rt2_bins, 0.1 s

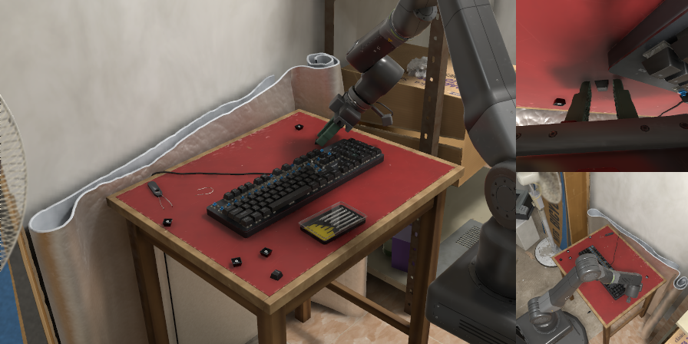R 644 -155 16, 52 37 -77, -59 81 0, 27. Base. Camera -246 918 710, 63 -60 -49, -71 -71 -5

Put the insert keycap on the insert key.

0 128 128 130 117 143 128 192 128 128 128
